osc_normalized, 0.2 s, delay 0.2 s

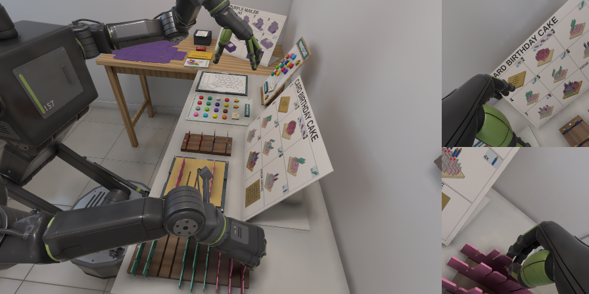R 704 -242 79, 10 2 -99, 99 13 11, 0, tips 15 40 124, 24 53 125, 6 53 125, -10 40 62, -21 39 56. L 580 190 322, 0 0 -100, -100 0 0, 96, tips 15 12 123, 21 -106 124, 4 -106 125, -13 -107 122, -28 -104 102. Base. Camera 667 -439 591, -13 70 -70, 97 22 5

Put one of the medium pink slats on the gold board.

[-0.001, -0.002, 0.009, 0.000, 0.000, 0.000, 1.00, -0.005, 0.003, 0.008, 0.000, 0.000, 0.000, 0.000, 0.000, 0.000, 0.001, 0.005, -0.009, -0.005, 0.001, -0.012, 0.000, 0.000, 0.000, 0.000, 0.000, 0.000, -1.00, 0.000, 0.000, 0.000, 0.000, 0.000, 0.000, 0.000, 0.000, 0.000, 0.000, 0.000, 0.000, 0.000, 0.000, 0.000, 0.000, 0.000, 0.000]
